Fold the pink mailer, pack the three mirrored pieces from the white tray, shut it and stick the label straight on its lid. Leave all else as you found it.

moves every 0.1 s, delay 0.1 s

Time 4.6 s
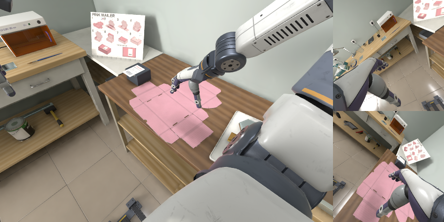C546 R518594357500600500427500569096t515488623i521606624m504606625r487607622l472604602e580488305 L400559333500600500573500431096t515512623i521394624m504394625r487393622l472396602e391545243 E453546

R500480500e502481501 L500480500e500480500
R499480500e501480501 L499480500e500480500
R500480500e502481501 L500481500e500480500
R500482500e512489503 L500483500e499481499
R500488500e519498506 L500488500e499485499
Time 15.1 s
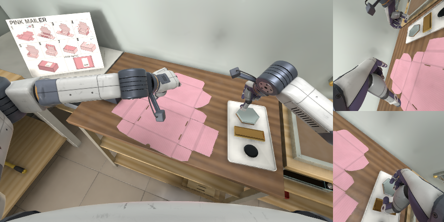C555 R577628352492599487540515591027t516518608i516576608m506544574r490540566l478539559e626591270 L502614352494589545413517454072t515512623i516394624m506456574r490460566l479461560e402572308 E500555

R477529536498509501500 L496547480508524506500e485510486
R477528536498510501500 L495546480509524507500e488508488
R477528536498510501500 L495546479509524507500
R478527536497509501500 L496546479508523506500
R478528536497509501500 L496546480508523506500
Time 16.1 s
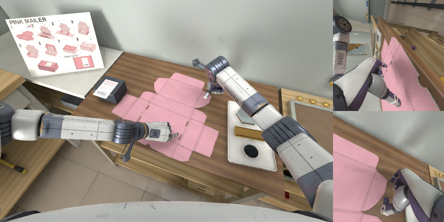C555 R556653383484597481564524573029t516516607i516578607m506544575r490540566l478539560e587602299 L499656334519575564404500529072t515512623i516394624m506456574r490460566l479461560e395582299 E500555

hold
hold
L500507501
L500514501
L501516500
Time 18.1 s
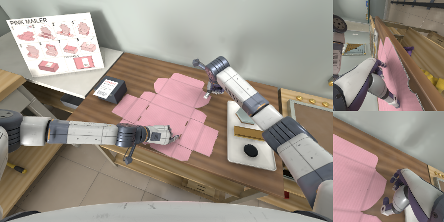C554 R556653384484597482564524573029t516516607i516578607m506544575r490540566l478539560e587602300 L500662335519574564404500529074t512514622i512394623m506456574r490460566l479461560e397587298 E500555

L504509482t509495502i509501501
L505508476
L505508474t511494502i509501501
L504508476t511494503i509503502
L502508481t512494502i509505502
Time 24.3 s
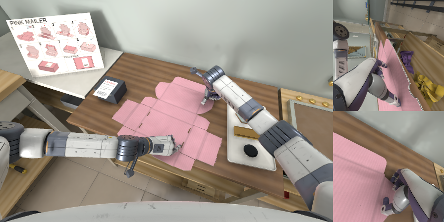C554 R554662382484597481563525573031t516516607i515581608m506544575r490540566l478539560e584604299 L502662323519574565404500529071t515513623i515397624m506456574r490460566l479461560e395593293 E500555

R498494500496500504500i501493499 Lt509491502
R498491500494500505500i501492499
R498490500493499506500i501491498 Lt509491502
R498490500492499507500 Lt508492502
R498489499491500508500i501491498
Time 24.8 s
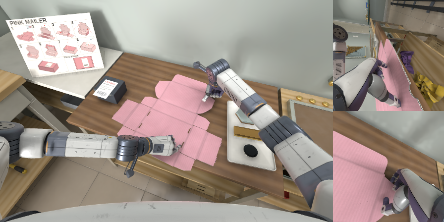C554 R555657382475593472561537570030t516516607i516580608m506544575r490540566l478539560e584601301 L502662323519574564404500529072t515513622i515397624m506456574r490460566l479461560e395593292 E500555

R497489499491500508500i501491498 Lt507493502
R496489499490499508500i501491498
R496488498490499508500i501491498 Lt506493502
R495487498489499509500
R495488497489499509500i501492499
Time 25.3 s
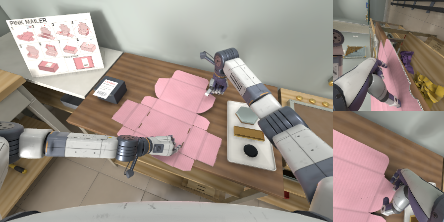C554 R555651382464584459555554563029t516516607i516578606m506544575r490540566l478539560e582597305 L502662323520574564404500529072t515514622i515398625m506456574r490460566l479461560e395593292 E500555

R495487497490500509500 Lt505493501
R494488496491500508500i501493500
R494488495491499508500i500494501 Lt505494501
R493487494492499507500i500495502 Lt506495501
R492486493493499505500i500497502 Lt506495501
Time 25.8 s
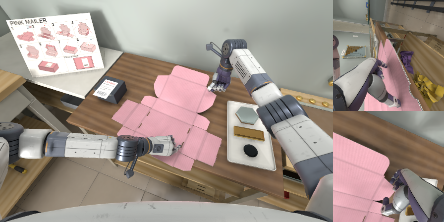C554 R554642380452570446546572552027t516516607i517574606m506544575r490540566l478539560e579590311 L502662323519574564404500528072t515513622i515398624m506456574r490460566l479461560e395593292 E500555

R491485491495499504500i500498502 Lt505494501i506511503
R490484489496499503500i500499502 Lt504494501
R492483488i499503501
R494481489i499505500
R494483488499500501500e512504494
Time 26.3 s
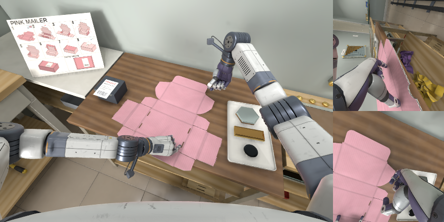C554 R550633374450565443543576549027t516516607i516574608m506544575r490540566l478539560e582591310 L502662323519574564404500528071t514513622i515397624m506456574r490460566l479461560e395594293 E500555

R494485488e514500495
R493487487e515499495
R493488487i500501500e515497495
R492490486e514497495
R492491487e514497494
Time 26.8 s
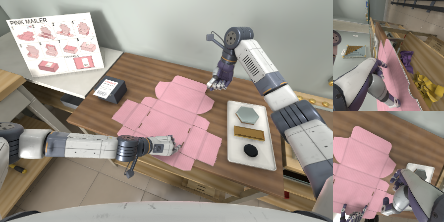C554 R547625366450565443543576549029t516516607i516578608m506544575r490540566l478539560e589591307 L502662323519574564404500528071t514513622i515397624m506456574r490460566l479461560e395594292 E500555

R493495489e512497496
R497498495
R499500500
R500501502
hold
hold
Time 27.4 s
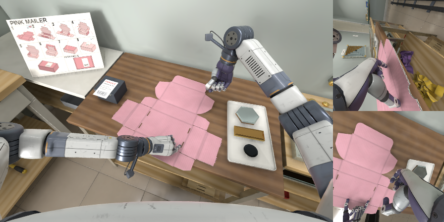C554 R544622362450564442542576549029t516516607i516578608m506544575r490540566l478539560e594590305 L502662323519574564404500528071t514513622i515397624m506456574r490460566l479461560e395594292 E500555

hold
R499502503
hold
R500502503
hold
R500501502
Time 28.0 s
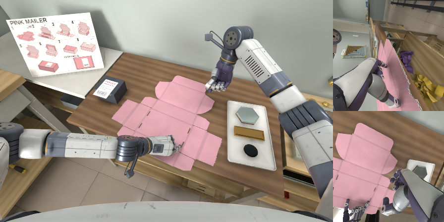C554 R544622363450564442542577549029t516516607i516578608m506544575r490540566l478539560e593590305 L502662323519574564404500528071t514513622i515397624m506456574r490460566l479461560e395594292 E500555

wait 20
Li507512503
hold
hold
hold
hold
hold
hold
hold
hold
hold
hold
hold
R504514509502500498500e504495500
R508526516505500496500e504495501
R510531520507500495500e500499501
R510531521507500495500
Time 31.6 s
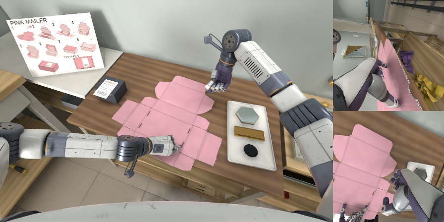C554 R546628366452568444544574551029t516516607i516578608m506544575r490540566l478539560e594589306 L502662323519574564404500528072t514513622i515397624m506456574r490460566l479461560e395594293 E500555

R509530521507500494500 Li506512503
R509531521508501493500
R509531521508501493500
R509531520507500494500
R508531520507500494500
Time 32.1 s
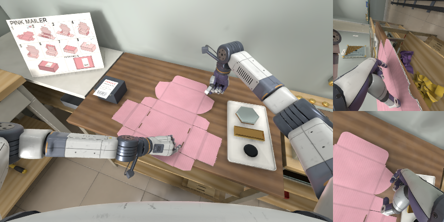C554 R551644376460579455552561560029t516516607i516578608m506544575r490540566l478539560e590590307 L502662323519574564404500528072t514513622i515397624m506456574r490460566l479461560e395594292 E500555

R508531519507500494500
R507532519506500494500
R506531517505500495500
R501519507503500497500
R497508497
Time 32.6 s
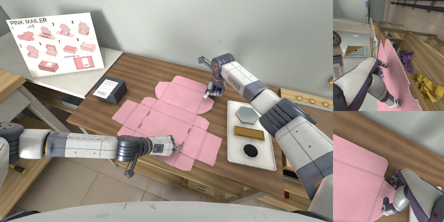C554 R556661386469588464557548567029t516516607i516578608m506544575r490540566l478539560e581593309 L502662323519574564404500528072t514513622i515397624m506456574r490460566l479461560e395594292 E500555

R496503492
R496502491
R496502493
R498501496i500499500
R498495497
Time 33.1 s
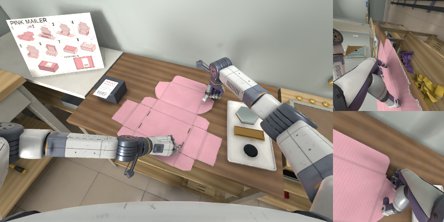C554 R554662383470589465558546568030t516516607i516579608m506544575r490540566l478539560e584595306 L502662323519574564404500528072t514513622i515397624m506456574r490460566l479461560e395594292 E500555

R497488497
R497485497497501502500i500496500
R497486497495500504500
R498487497494500505500i500495499
R499486499494500505500i500497499
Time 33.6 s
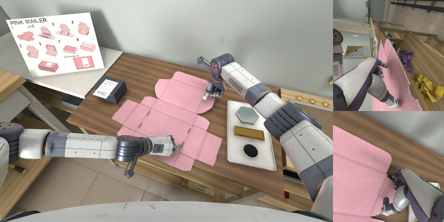C554 R553655381467586461556551565029t516516607i516578608m506544575r490540566l478539560e586593307 L502662323519574564404500528072t514513622i515397624m506456574r490460566l479461560e395594293 E500555

R499485498494500505500e502490505
R498484497493500506500
R498484497494500505500i500499500
R497486496494500505500
R497485495494500505500
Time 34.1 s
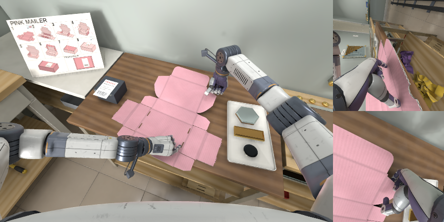C554 R552648379459579453551562560029t516516607i516577607m506544575r490540566l478539560e587590308 L502662323519574564404500528072t514513622i515397624m506456574r490460566l479461560e395594292 E500555

R497486494495500504500i500499500
R496487494495500504500
R496487493495500504500i500499500
R495488492496500503500
R495489492497500502500i500499499
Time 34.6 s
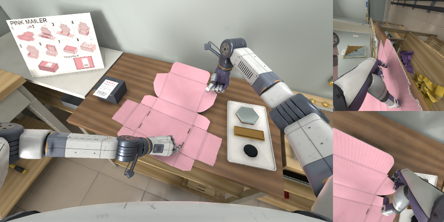C554 R551639375453570447546571553029t516516607i516578608m506544575r490540566l478539560e588588309 L502662323519574564404500528072t514513622i515397624m506456574r490460566l479461560e395594292 E500555

R495490491497500502500
R494490490497500502500
R494491489497500502500i500497500
R493491488498500502500
R492490487
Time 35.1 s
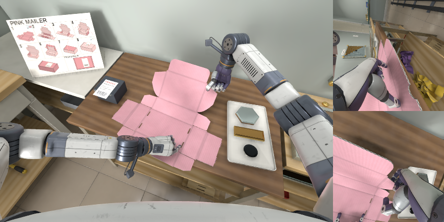C554 R548632370451567444544575550030t516516607i516579607m506543574r490540566l478539560e591588307 L502662323519574564404500528072t514513622i515397624m506456574r490460566l479461560e395594292 E500555

R492490487498500501500i500497500
R492490487i500497500e510497497
R492491487m499500500e513494497
R495495492e509495498
hold
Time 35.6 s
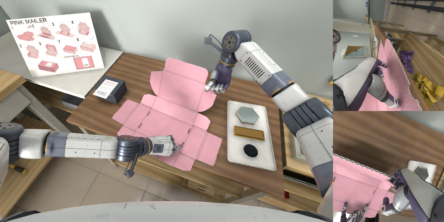C554 R544626363450565443543576549029t516516607i516577607m506544574r490540566l478539560e596587305 L502662323519574564404500528072t514513622i515397624m506456574r490460566l479461560e395593292 E500555

hold
hold
R499501501
Rm501500500
Ri500499501
hold
Ri500500501
hold
hold
Ri500499500
hold
Ri500500499
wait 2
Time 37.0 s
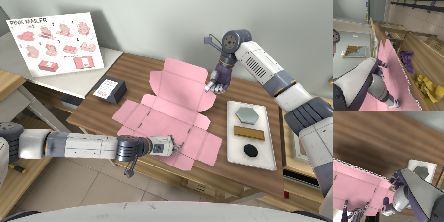C554 R544625362450565442542576549029t516516607i516578607m506544574r490540566l478539560e596587305 L502662323519574564404500528072t514513622i515397624m506456574r490460566l479461560e395593292 E500555

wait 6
Rm499500500
hold
R499498499500498500500t499495506i499508510
R496488493503494498500t499492510i499507511e510488500
R494481488506488496500i500506510e516478501
R493484484509482494500i500502505m501500500e515480500
R493491482510478494500i500499503e512489497
R494495482511477495500i500497501
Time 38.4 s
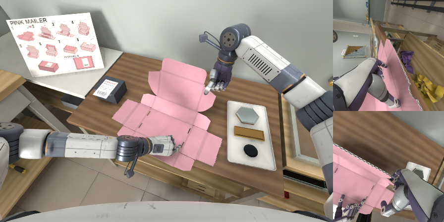C554 R542619357464572441537569562043t515508617i515589619m506544574r490540566l478539560e601580305 L502662323519574564404500528072t514513622i515397624m506456574r490460566l479461560e395594292 E500555

R495497483512476495500i500496500
R496498483512476497500i500495499
R497499484512476499500i500495499
R499500485512476501500
R500500486511475502500i500496498
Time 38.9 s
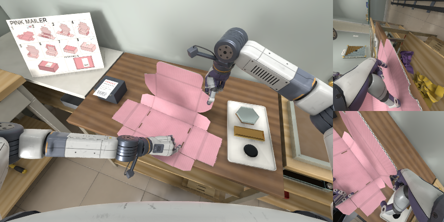C554 R541618347494587450508550586042t515508617i515587620m506544574r490540566l478539560e608579301 L502662323519574564404500528072t514513622i515397624m506456574r490460566l479461560e395594292 E500555

R500500487511475504500
R500501488510476506500
R500501487509475507500i501497499
R499502486508475508500i501498500
R497503486507475508500
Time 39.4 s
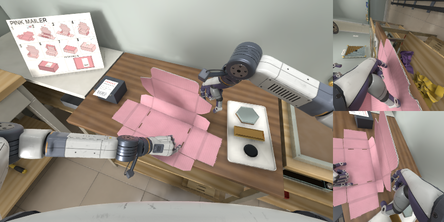C554 R542618340506596471459529587040t515508617i515584618m506544574r490540566l478539560e620580289 L502662323519574564404500528072t514513622i515397624m506456574r490460566l479461560e395594292 E500555

R496505486506475509500i501499500
R495506487505475509500i501499500
R497509492504476510500
R504514509500480511500i501501500
R511520525497486510500i501501501
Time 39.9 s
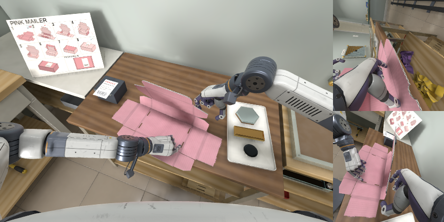C554 R539620333501598483424512564040t515508617i515583618m506544574r490540566l478539560e625580281 L502662323519574564404500528071t514513622i515397624m506456574r490460566l479461560e395594293 E500555

R514527535495492508500i500502501
R513534537494496506500
R507539533493498504500
R500543528494499503500i500501500
R494546522496500501500
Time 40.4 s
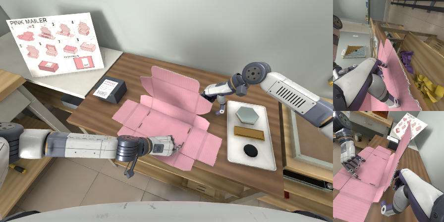C554 R545635349490596473415505552041t515508617i515585618m506544574r490540566l478539560e619587285 L502662323519574564404500528071t514513622i515397624m506456574r490460566l479461560e395594292 E500555

R489542511500500497500
R480525490508499491500
R474508471515499487500
R473503459518499487500
R474509458515499489500
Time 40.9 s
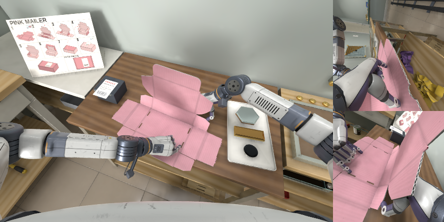C554 R538650349499598480415509552042t514507617i515586618m506544574r490540566l478539560e613593287 L502662323519574564404500528071t514513622i515397624m506456574r490460566l479461560e395593292 E500555

R484510475508500494500t501502500
R497505496502500501500t501502500
R511500516498500510500
R522500527497500517500t500502500
R530507528498502521500
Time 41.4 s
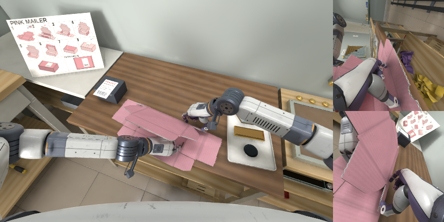C554 R535651343500600492415504553041t516508617i515586618m506544574r490540566l478539560e618593281 L503662323519574564404500528071t514513622i515397624m506456574r490460566l479461560e395594293 E500555

R535511520500505520500
R539510505502509515500
R540505493504513510500t500499500
R539501486505516505500
R537498485505519501500
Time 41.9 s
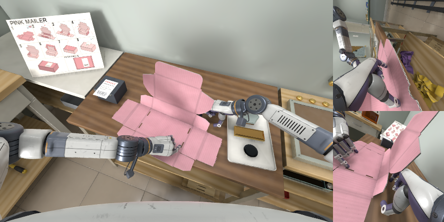C554 R551654347473596497425481563040t515509617i515586618m506544574r490540566l478539560e625593269 L502662323519574564404500528071t514513622i515397624m506456574r490460566l479461560e395593292 E500555

R532495487505519498500
R529494488504518497500
R518496492503512498500
R507499498
hold
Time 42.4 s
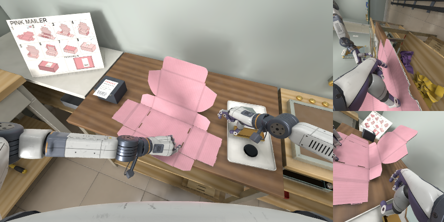C554 R567652340476596513447475581041t515508617i515586618m506544574r490540566l478539560e636580254 L502662323519574564404500528071t514513622i515397624m506456574r490460566l479461560e395594293 E500555

hold
hold
R500501501
hold
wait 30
R496501505492509503500t500504495i501492490 L497502502
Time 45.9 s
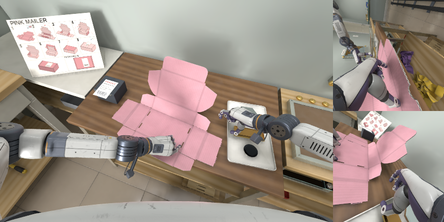C554 R568652340476596514447475581041t515508617i515586618m506544574r490540566l478539560e636580253 L502662323519574564404500528071t514513622i515397624m506456574r490460566l479461560e395594293 E500555

R492501508484517506500t501512489i501488489 L497493502
R491500509481520507500i501489491 L497490502
R491499508481520507500t501510494i501491497 L498489500t499501501i503505501
R491500507482520506500 L497490498499501501500t497503501i496493499
R491500507482520506500 L494492495497502501500i494487497
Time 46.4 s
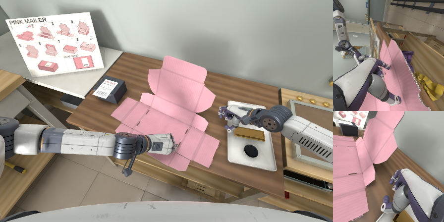C555 R563651342467594494476497597021t516521607i517571608m506544574r490540566l478539560e633587255 L501658322518575563404499529062t518509623i522408627m506456574r490460566l479461560e394590293 E500555

R492501508482520507500i500499500 L488495492494504502500t498502500i494488497e494474510
R492501508481521507500 L483498488492505503500e493467512
R491501507481520507500t500502500 L481501486491506503500e494468510
R491501506481520507500t500501499i500497499r500500499l501500499 L482504487491505503500t500501500
R492501506482520507500t500501500i500501500 L489509492494503502500
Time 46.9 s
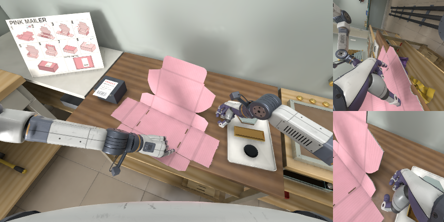C555 R558652345450584479511531595017t517524607i517569608m506544574r490540566l478539560e626595262 L494657316520583552407499537071t515512623i515395624m506456574r490460566l479461560e391577298 E500555

R492502506482520506500i500501500 L496514498
R492502506481519506500 L500514500
R492501506483518506500 L501510500
R495500504490512504500 L500506500
R498500501496504502500
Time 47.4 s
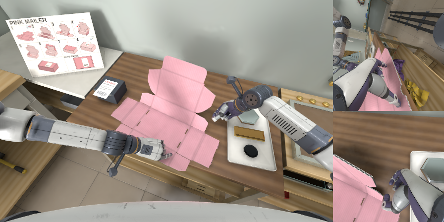C555 R553652348432569475536561571016t517525607i517569607m506544574r490540566l479539559e619600270 L492662315520585549408500538073t514513623i514395624m506456574r490460566l479461560e392576299 E500555

hold
Li502500500
hold
Lt502498500
R501500499 Lt502498501i503500501
hold
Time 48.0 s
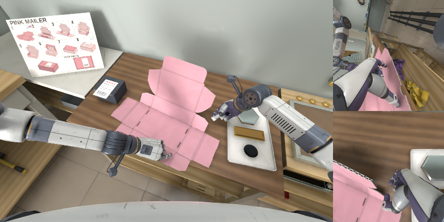C555 R553651349431568474536562570016t517525607i517569607m506544574r490540566l479539559e619600271 L492662315520585549408500538073t514513622i514394623m506456574r490460566l479461560e391576299 E500555

hold
Lt502498500
L500503500i503501500
Lt502498500
Lt503497501
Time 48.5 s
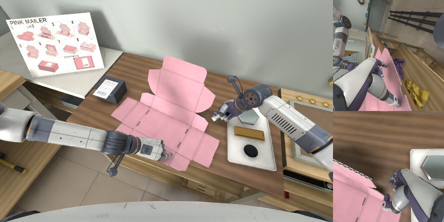C555 R553651348431568474536562570016t517525607i517569607m506544574r490540566l479539559e619600270 L492662315520585549408500538073t514513622i515394623m506456574r490460566l479461560e391576299 E500555

R500500500 Li503502501
Li503504502
Li503506502
Lt503497502i503507503
Li503508503
Lt503496502i503510503
Li503510503
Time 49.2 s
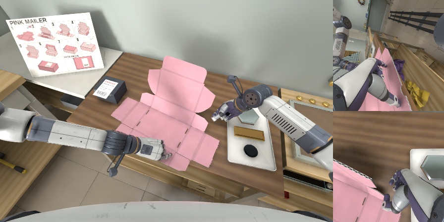C555 R553651348431568474536562570016t517525607i517569607m506544574r490540566l479539559e619600270 L492662315521585549408500538072t515513623i515395624m506456574r490460566l479461560e391576299 E500555

hold
Lt503496501i503510503
hold
Li504511502
hold
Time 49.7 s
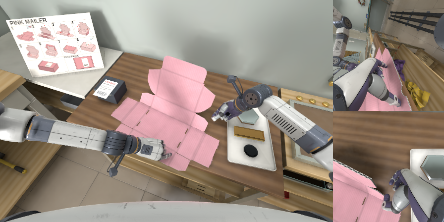C555 R553651348431568474536562570016t517525607i517569607m506544574r490540566l479539559e619600270 L492662315521585549408501539071t515513623i515398625m506456574r490460566l479461560e391576299 E500555

Lt503496501
Li503510503
hold
Lt502496501
hold
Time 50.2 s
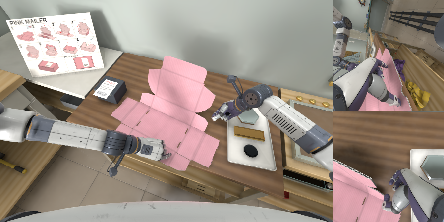C555 R553651348431568474536562570016t517525607i517569607m506544574r490540566l479539559e619600270 L492661315521585549408501539069t516512623i515399625m506456574r490460566l479461560e391576299 E500555

Lt502496501
Lt502497500
hold
Li503509502
Lt503498501
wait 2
Lt503498500
Lt503497500
